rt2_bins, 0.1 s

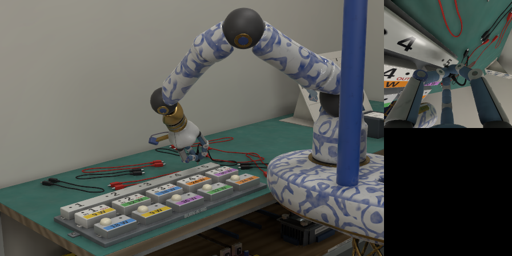R 459 140 80, 15 -61 -78, 18 -76 63, 2, tips 0 -5 143, 11 3 145, -11 2 145. Base. Camera -785 1352 599, 70 -67 -24, -70 -72 -2

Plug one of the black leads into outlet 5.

0 128 128 128 128 128 128 235 128 128 128 128 128 128 128 128 128 128 128 128
